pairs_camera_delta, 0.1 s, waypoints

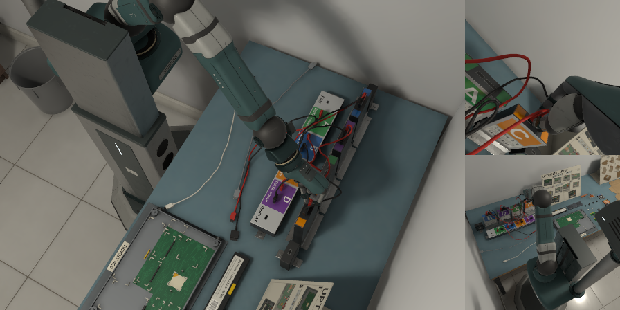R 196 114 1331, 4 63 78, 83 41 -37, 0, tips 12 39 124, 16 56 126, 7 45 63. Base. Camera 1431, -7 -44 -89

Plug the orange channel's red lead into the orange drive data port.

position x=-1 y=+1 z=+3 rotation rx=+0.0 ry=+0.0 rz=+0.1 thumb thumb_x=+4 thumb_y=+12 thumb_z=-4 index index_x=+2 index_y=-12 index_z=-4 middle middle_x=+0 middle_y=+0 middle_z=+0 | base forward=+1 left=+0 turn_left=+0.0
